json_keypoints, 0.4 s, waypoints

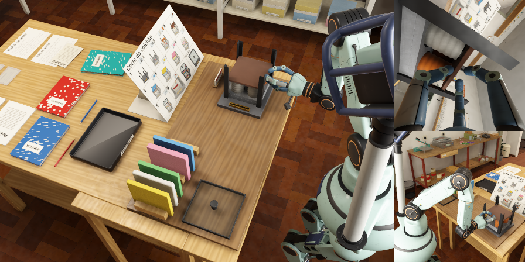R 442 -190 149, 99 12 -2, 2 0 100, 24, tips 0 -22 147, 16 10 146, -17 10 146. Base. Camera -40 807 1257, 40 -44 -80, -79 -61 -6
{"arm": {"points": [322.7, -204.3, 151.2, 441.4, -189.7, 126.7, 442.2, -189.8, 171.1], "thumb": [0.0, -22.2, 147.0], "index": [15.8, 10.1, 146.2], "middle": [-16.9, 10.1, 146.1]}, "base": [0.0, 0.0, 0.000]}

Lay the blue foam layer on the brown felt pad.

{"arm": {"points": [297.1, -209.9, 151.3, 415.7, -195.3, 127.4, 416.6, -195.4, 170.5], "thumb": [0.0, -19.0, 147.0], "index": [16.4, 10.3, 146.2], "middle": [-17.1, 10.0, 146.1]}, "base": [-0.1, -0.1, 0.000]}
